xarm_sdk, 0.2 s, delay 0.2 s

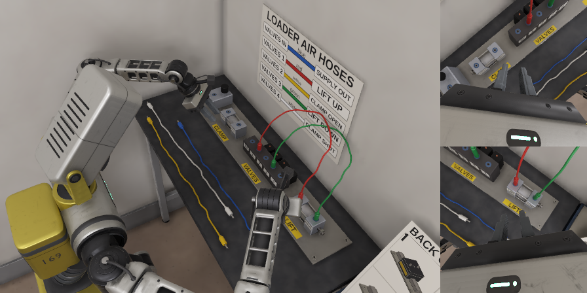R 529 -224 1018, 50 26 -83, 68 -70 20, 24. L 544 219 1017, 46 -32 -83, -77 -61 -18, 24. Base. Camera 64 -690 1947, 33 60 -73, 87 -49 -1
right.set_servo_cartesian([528.8, -224.4, 1017.8, 166.6, -31.8, 51.4])
right.set_gripper_position(189)
left.set_servo_cartesian([544.4, 219.2, 1016.5, -167.6, -31.9, -58.0])
left.set_gripper_position(189)
base.move(0.0, 0.0, 0.0)

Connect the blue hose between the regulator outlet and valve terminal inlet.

right.set_servo_cartesian([508.2, -226.6, 1011.3, 166.1, -15.8, 60.1])
left.set_servo_cartesian([524.4, 265.8, 1010.3, -167.4, -15.8, -65.7])
